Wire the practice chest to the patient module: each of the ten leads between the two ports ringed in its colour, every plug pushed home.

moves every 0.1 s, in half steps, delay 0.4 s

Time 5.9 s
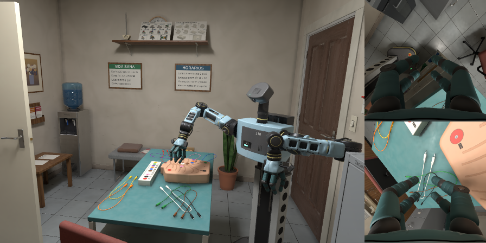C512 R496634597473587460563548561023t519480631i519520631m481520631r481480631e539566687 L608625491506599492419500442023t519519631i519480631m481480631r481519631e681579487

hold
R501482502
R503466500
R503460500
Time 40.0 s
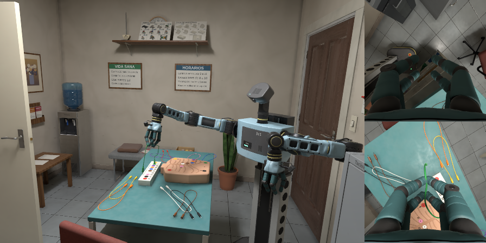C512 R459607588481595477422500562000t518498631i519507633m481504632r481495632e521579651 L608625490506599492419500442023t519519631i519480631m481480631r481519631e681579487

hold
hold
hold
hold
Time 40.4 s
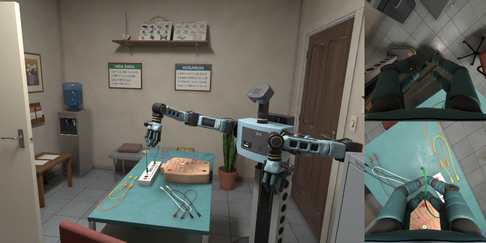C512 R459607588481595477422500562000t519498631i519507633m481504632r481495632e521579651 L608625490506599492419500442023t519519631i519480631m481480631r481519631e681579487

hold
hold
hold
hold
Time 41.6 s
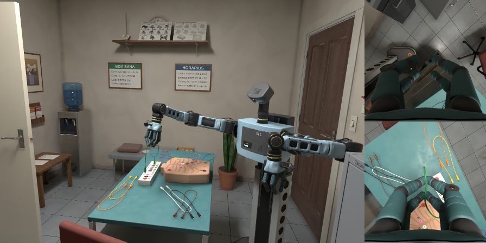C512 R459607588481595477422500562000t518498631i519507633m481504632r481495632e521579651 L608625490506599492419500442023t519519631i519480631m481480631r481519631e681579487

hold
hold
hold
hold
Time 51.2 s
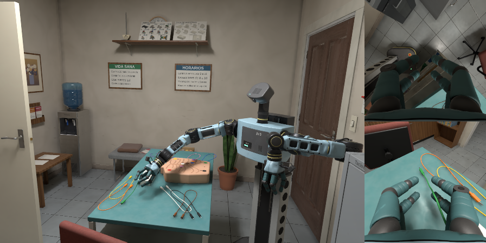C512 R445656565437553444433500575023t518480631i519520631m481520631r481480631e524610656 L608625490506599492419500442023t519519631i519480631m481480631r481519631e681579487

R539508506504500495500
R548508507505502494500
R560512507508502491500
R569512509509502488500e503494520
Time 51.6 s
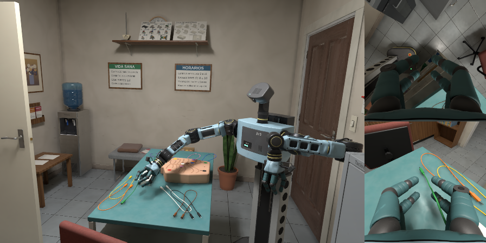C512 R446657565437554444433500575023t518480631i519520631m481520631r481480631e524610657 L608625490506599492419500442023t519519631i519480631m481480631r481519631e681579487

R575514507512502486500
R578514507512504486500
R575514507510504487500
R569514506509502488500
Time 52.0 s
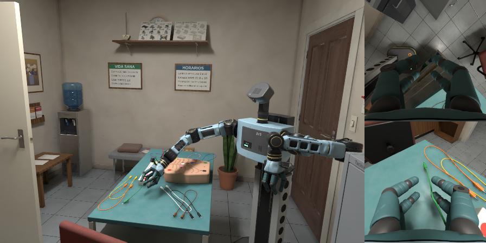C512 R453658566438557446434500575023t518480631i519520631m481520631r481480631e525611661 L608625490506599492419500442023t519519631i519480631m481480631r481519631e681579487

R559512506508502491500
R554510505
R542508503
R532506503502500496500
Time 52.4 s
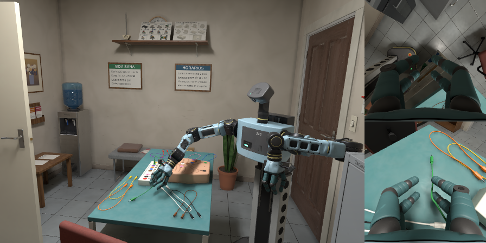C512 R467661567442565451436500577023t518480631i519520631m481520631r481480631e525610664 L608625490506599492419500442023t519519631i519480631m481480631r481519631e681579487

R520504503506500491500
R508500501511502482500
R500500500521504472500e484480462
R496500498529506461500
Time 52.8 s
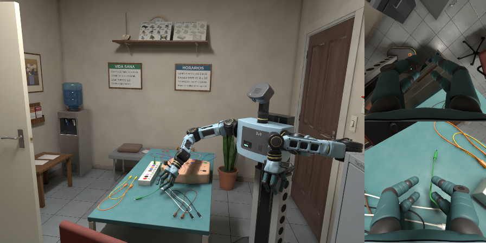C512 R477663568444569454436500577023t518480631i519520631m481520631r481480631e526611666 L608625490506599492419500442023t519519631i519480631m481480631r481519631e681579487

R495500496535508454500
R495500496537508450500
R498500497536508451500
R499500498532508456500
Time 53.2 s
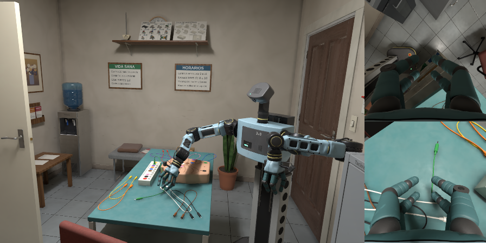C512 R478664568453579461438501578023t518480631i519520631m481520631r481480631e525609663 L608625491506599492419500442023t519519631i519480631m481480631r481519631e681579487

R502500499525506466500
R503500500519504476500
R501500502512504486500
R501500504506502495500
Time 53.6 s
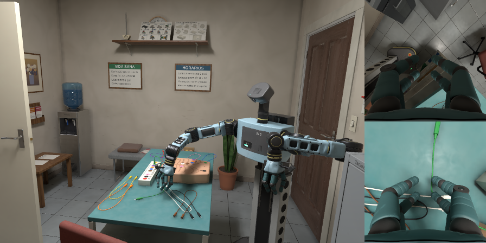C512 R478665568478596483442501581023t518480631i519520631m481520631r481480631e522606649 L608626490506599492419500442023t519519631i519480631m481480631r481519631e681579487

hold
hold
R501498502
R501496502
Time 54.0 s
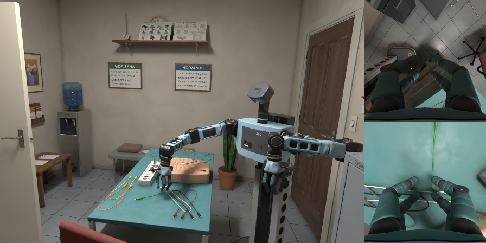C512 R478665567492599493444501583023t518480631i519520631m481520631r481480631e523605637 L608626490506599492419500442023t519519631i519480631m481480631r481519631e681579487

R500484503
R499468506
R500446500498500501500
R500432490495498504500e496472501
R504426475484492512500e494472519
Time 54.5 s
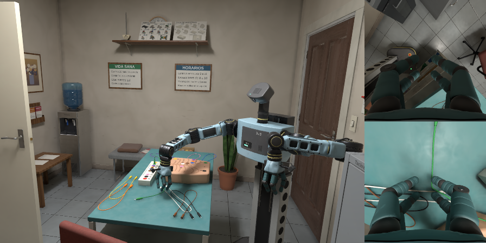C512 R478665568492600494444500583023t518480631i519520631m481520631r481480631e523605636 L608625490506600492419500442023t519519631i519480631m481480631r481519631e681579487

R510428463471484522500
R513440458466482525500
R515452459469484526500
R512464466476488521500
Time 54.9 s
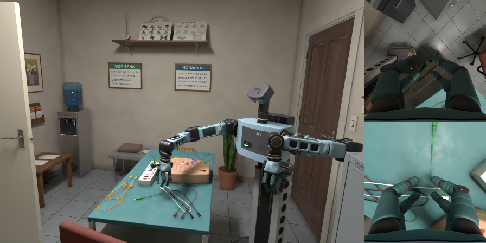C512 R478659568491599494444500583023t518480631i519520631m481520631r481480631e522602637 L608625490506599492419500442023t519519631i519480631m481480631r481519631e681579487

R510470470481490514500
R506482481
hold
hold
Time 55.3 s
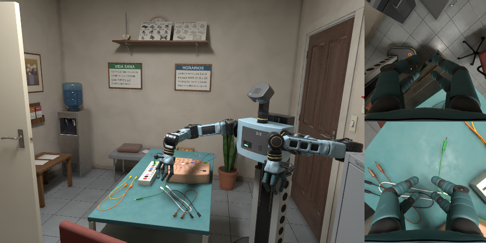C512 R479647561480595477437505578023t518480631i519520631m481520631r481480631e521600644 L608625490506600492419500442023t519519631i519480631m481480631r481519631e681579487

hold
R502498503 B500500499
B503504492
B508512479
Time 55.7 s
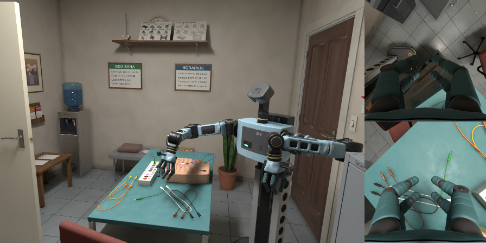C512 R480642555474591467433508573023t518480631i519520631m481520631r481480631e521600645 L608626490506600492419500442023t519519631i519480631m481480631r481519631e681579487

R500500500 B514521464
B519528450
R501500494501500502500 B523534439
B526537432
B528539428
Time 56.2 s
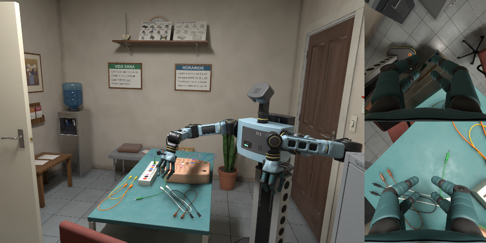C512 R479642558473590467435508575023t518480631i519520631m481520631r481480631e522600646 L605625490505599491417500444023t519519631i519480631m481480631r481519631e677579483

B529539428
B527538431
B524534437
B520529447
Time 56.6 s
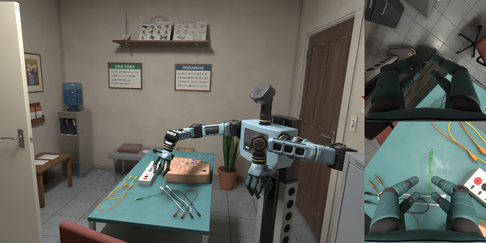C512 R472642568468591473448507585023t518480631i519520631m481520631r481480631e530600648 L585626479504600491409500459023t519519631i519480631m481480631r481519631e655579462

B516522460
B510514474
hold
hold
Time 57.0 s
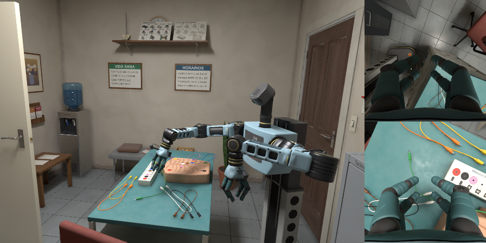C512 R466643583463591480467507594023t518480631i519520631m481520631r481480631e539600650 L558626473502600490402500479023t519519631i519480631m481480631r481519631e624579442

hold
hold
hold
hold
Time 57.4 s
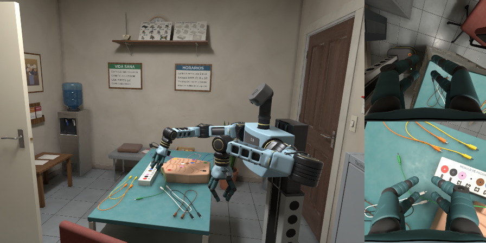C512 R464643590461591483475507597023t518480631i519520631m481520631r481480631e543600651 L547626472502600490401500487023t519519631i519480631m481480631r481519631e609579435

hold
hold
hold
R495498484498498504500
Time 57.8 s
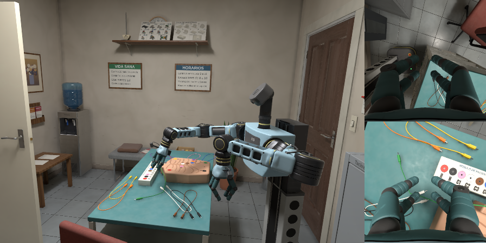C512 R465642590461590483475507596023t518480631i519520631m481520631r481480631e543600650 L548625473501599490401500487023t519519631i519480631m481480631r481519631e610579436

R487498462496496511500
R475498434494492522500
R467500412491490532500
R462506391488486544500
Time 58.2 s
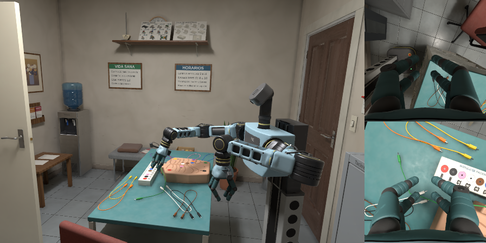C512 R465642590461590483475507596023t518480631i519520631m481520631r481480631e543600650 L547625473501599490401500487023t519519631i519480631m481480631r481519631e610579435

R458518379485484554500
R462544389486484558500e497548452
R471568412488484554500
R483582440489488543500
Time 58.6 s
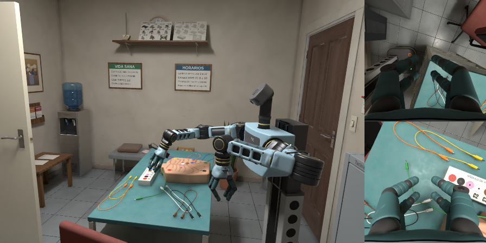C512 R460642580452585479470507595023t518480631i519520631m481520631r481480631e541601645 L547625472501599490401500487023t519519631i519480631m481480631r481519631e610579435

R488580464491490532500
R492568483494494519500
R494550492
R496530498
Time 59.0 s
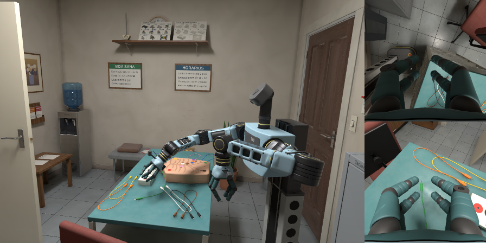C512 R452648560431565468460503592023t518480631i519520631m481520631r481480631e540609637 L547626472501600490401500487023t519519631i519480631m481480631r481519631e610579435

R498512501
hold
hold
hold
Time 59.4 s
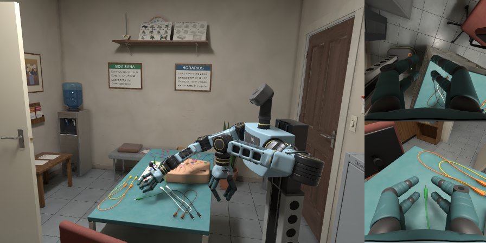C512 R450661555424553462456500590023t518480631i519520631m481520631r481480631e542618632 L547625472501599490401500487023t519519631i519480631m481480631r481519631e610579435

hold
R502498503
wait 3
R496514501498502507500
R492530499496502511500
R492540499494502515500
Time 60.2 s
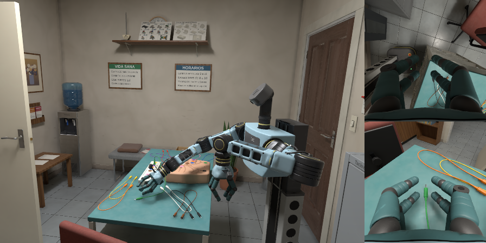C512 R449662555424553462456500590023t518480631i519520631m481520631r481480631e542619631 L547626472501600490401500487023t519519631i519480631m481480631r481519631e610579435

R494540499494502515500
R497534500494502512500e524544475
R500526503496502508500e522536476
R501516502
hold
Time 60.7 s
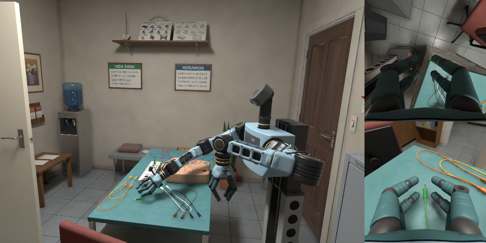C512 R448666554421548462456500590023t518480631i519520631m481520631r481480631e544623629 L547626472501600490401500487023t519519631i519480631m481480631r481519631e610579435

hold
Rr500499500
hold
R502502503500500500500t500504500i500494500m500495500r500505500
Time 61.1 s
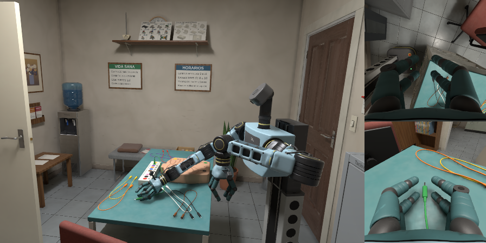C512 R447671554418543461457500590023t518480631i519520631m481520631r481480631e548629625 L547625472501600490401500487023t519519631i519480631m481480631r481519631e610579435

R502500503
Rt500504500i500494500m500495500
Rt500504500i500494499m500495500r500506499
Rt500504500i500494499m500495500r500506499
Rt500504500i500494500m500495500r500506500
